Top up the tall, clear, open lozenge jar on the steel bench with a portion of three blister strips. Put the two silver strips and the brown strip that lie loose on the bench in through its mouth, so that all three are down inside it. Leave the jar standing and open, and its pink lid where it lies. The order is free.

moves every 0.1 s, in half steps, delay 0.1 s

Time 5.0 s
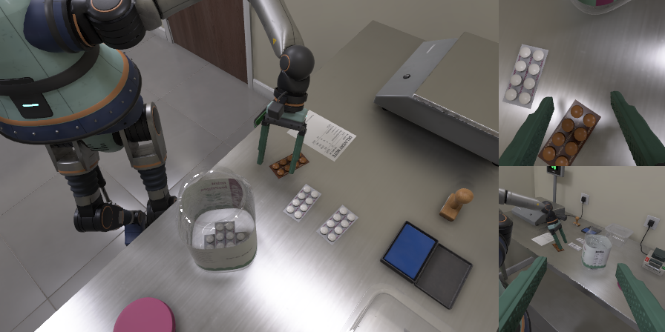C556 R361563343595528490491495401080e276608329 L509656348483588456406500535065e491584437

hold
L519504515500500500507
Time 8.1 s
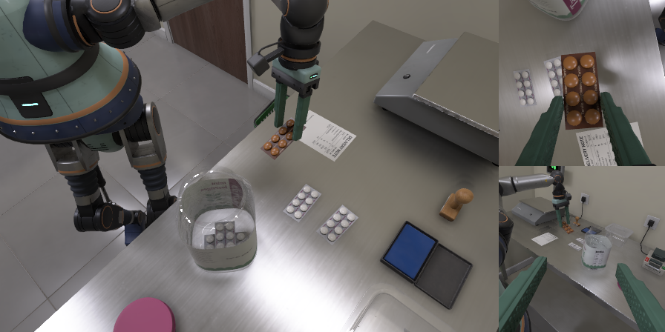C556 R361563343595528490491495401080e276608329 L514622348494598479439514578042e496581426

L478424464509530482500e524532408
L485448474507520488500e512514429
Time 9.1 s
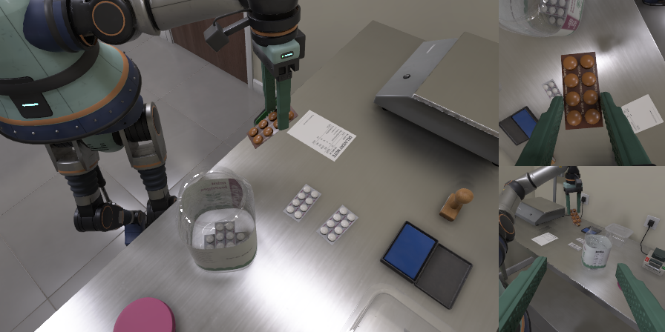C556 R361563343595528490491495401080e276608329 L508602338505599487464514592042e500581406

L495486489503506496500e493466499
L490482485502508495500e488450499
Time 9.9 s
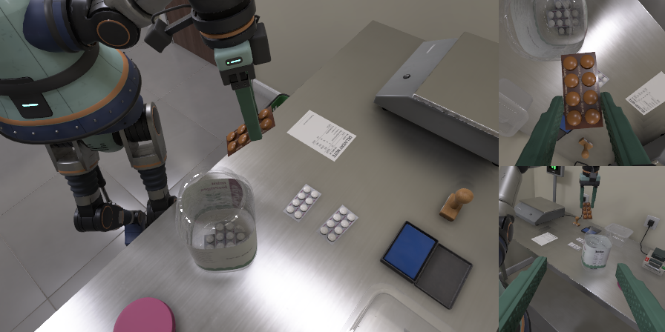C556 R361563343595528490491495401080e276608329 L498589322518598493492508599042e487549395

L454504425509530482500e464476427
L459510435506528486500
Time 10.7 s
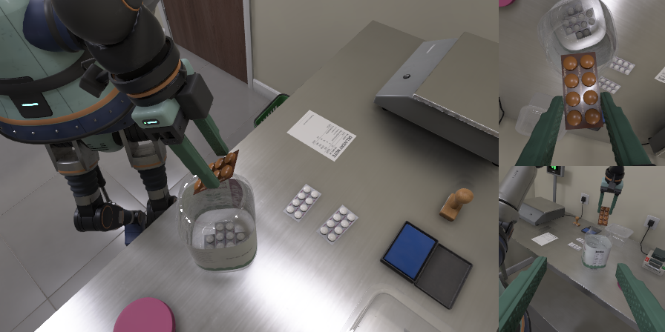C556 R361563343595528490491495401080e276608329 L487589305529595494517500598042e477542378

L501498502
hold
L501500502
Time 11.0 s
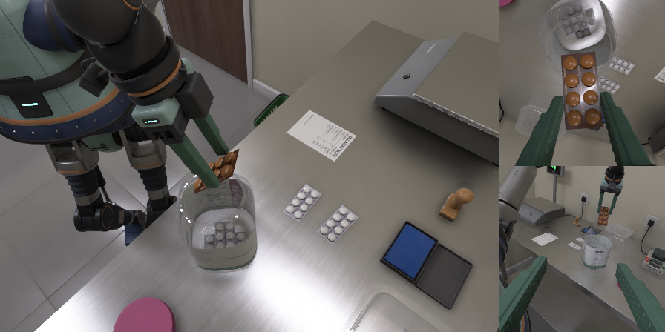C556 R361563343595528490491495401080e276608329 L487589305529595494517501598042e477542378

hold
hold
L500504500
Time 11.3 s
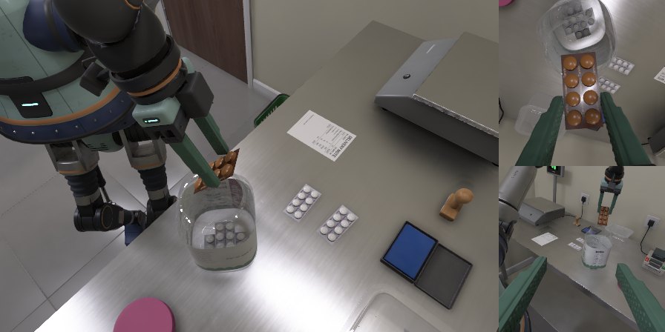C556 R361563343595528490491495401080e276608329 L487589305529595494517501598042e478542379

L502530499
L503556501
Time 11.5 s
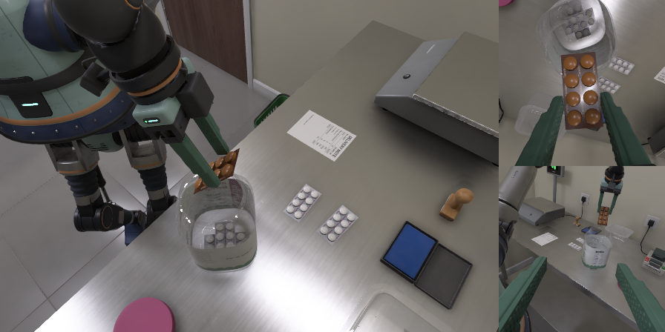C556 R361563343595528490491495401080e276608329 L487590305529595494517501598042e478542379

L496564502
L488562504
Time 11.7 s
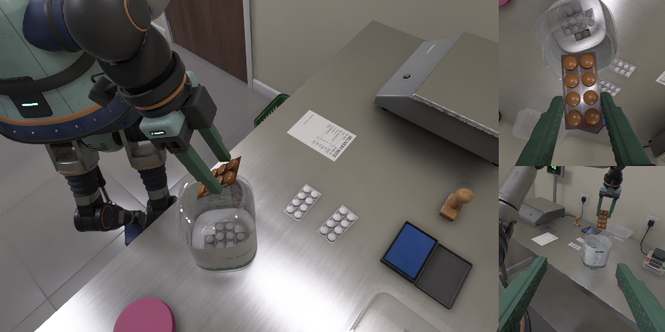C556 R361563343595528490491495401080e276608329 L487596305530595495517500599042e479544379

L482558504
L479556504
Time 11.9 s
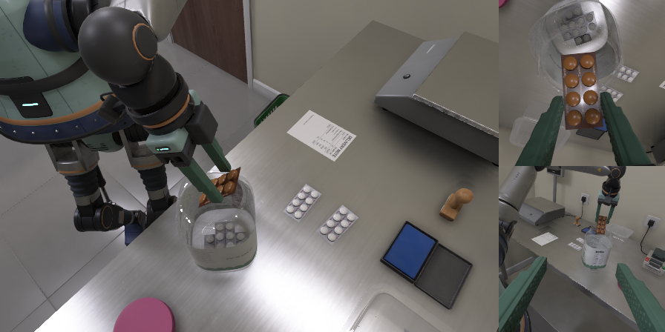C556 R361563343595528490491495401080e276608329 L486603305530595494517500598042e481545379

L487556502
L498558501
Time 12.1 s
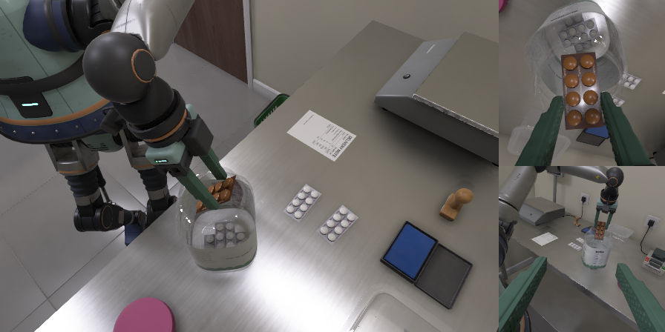C556 R361563343595528490491495401080e276608329 L484609306530595494517500598042e482547379

L508556498
L514556497
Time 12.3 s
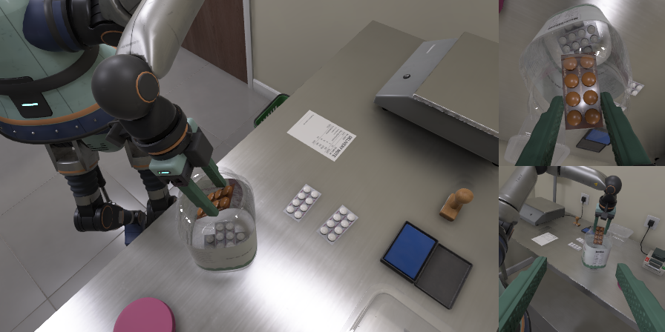C556 R361563343595528490491495401080e276608329 L484615306530595494517500598042e483548378

L517552498
L516544496500500500510
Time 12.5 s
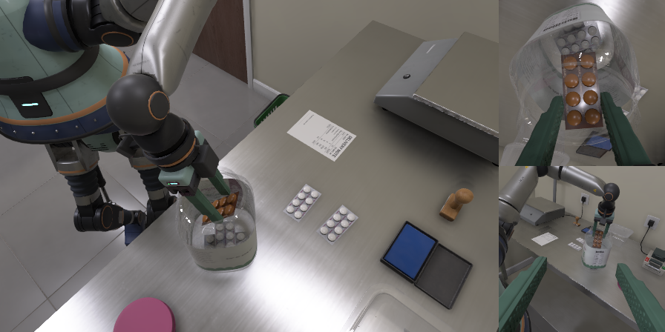C556 R361563343595528490491495401080e276608329 L485622305530595495517500598042e484550377

L510526497500500500506
hold
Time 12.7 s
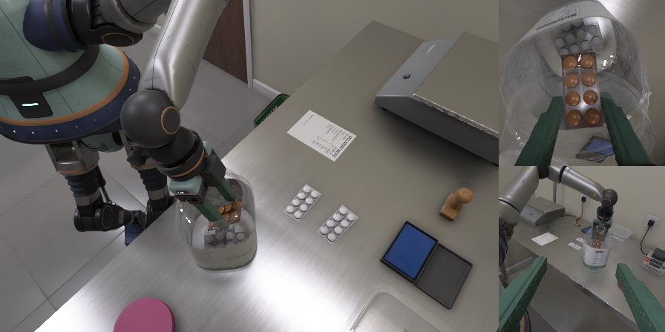C556 R361563343595528490491495401080e276608329 L487627305530595495517500598047e485552376

L501500502
hold
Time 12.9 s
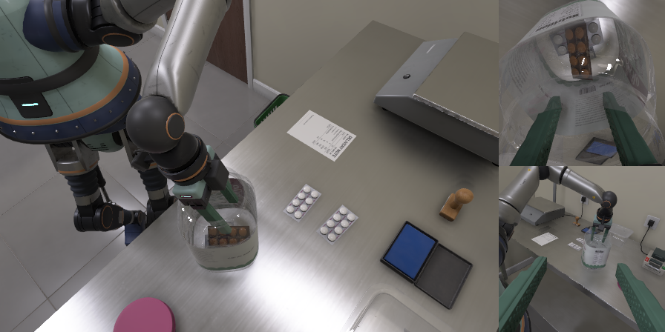C556 R361563343595528490491495401080e276608329 L488628305530595495517500598048e485552376

L500500500
hold
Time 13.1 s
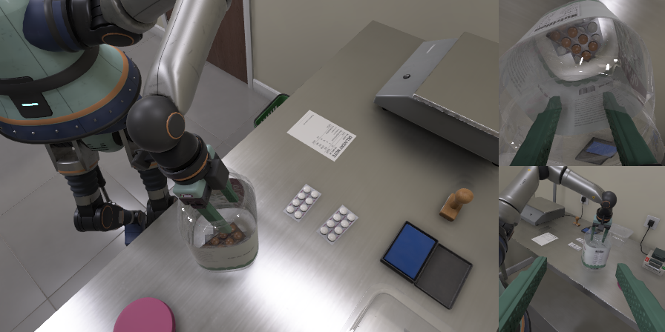C556 R361563343595528490491495401080e276608329 L488628305530595495517500598048e485553376

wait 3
L499500498
hold
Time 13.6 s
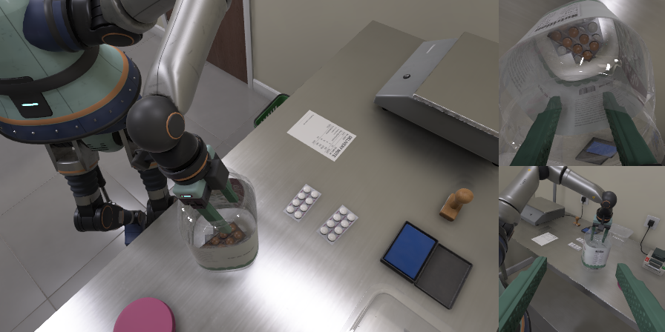C556 R361563343595528490491495401080e276608329 L488628305530595495517500598048e485553376

hold
hold
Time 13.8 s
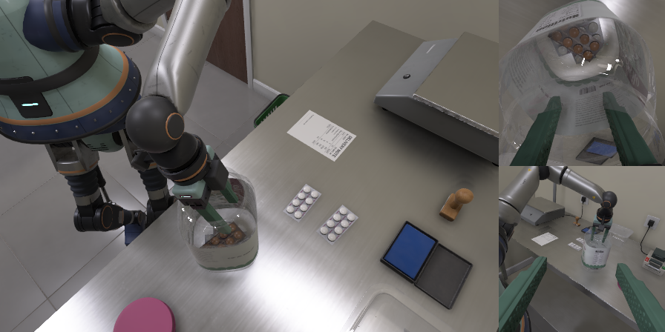C556 R361563343595528490491495401080e276608329 L487628305530595495517500598048e485552376

L490468503e498494505
L479436504e492484511
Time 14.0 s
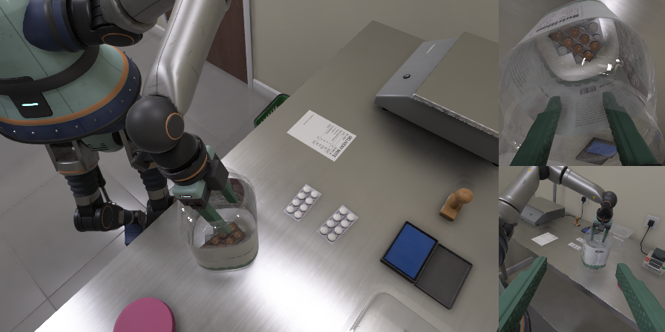C556 R361563343595528490491495401080e276608329 L487627305530595495517500598048e485552376

L475420504
L476418505
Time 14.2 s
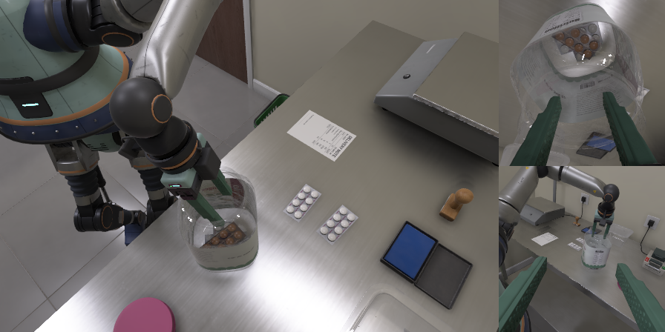C556 R361563343595528490491495401080e276608329 L485619305530595494517500598048e484551377

L479418508498492505500
L488420512496484511500
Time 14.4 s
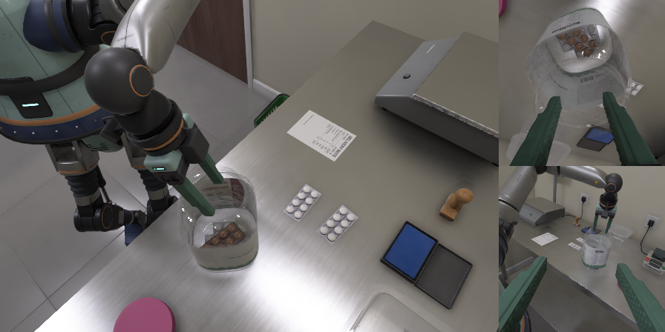C556 R361563343595528490491495401080e276608329 L482610306529596494517501599048e482548378

L517436525494478514500
L547454537491472518503
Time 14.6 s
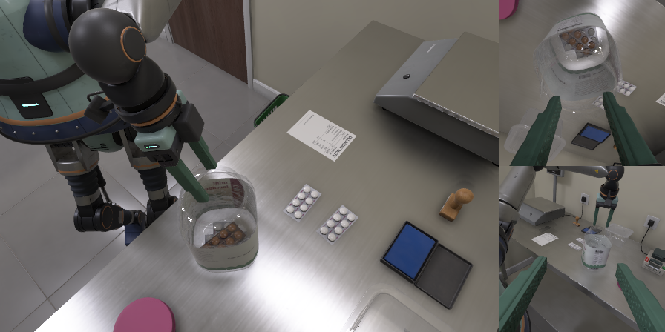C556 R361563343595528490491495401080e276608329 L481601308525597494510504599048e481545380

L569476544490470521500
L574492546492470520500
